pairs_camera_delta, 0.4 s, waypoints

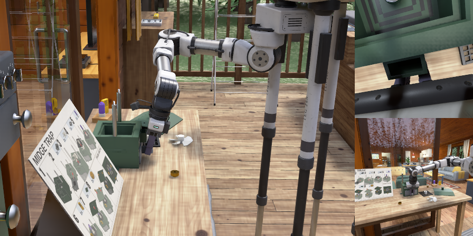R -97 107 1679, -27 91 32, 0 -34 94, 15. Base. Camera 1504, 1 -94 -34

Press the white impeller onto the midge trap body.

position x=+0 y=+0 z=+0 rotation rx=+0.0 ry=-0.1 rz=+0.2 grip=+30 | base forward=+0 left=+0 turn_left=+0.0
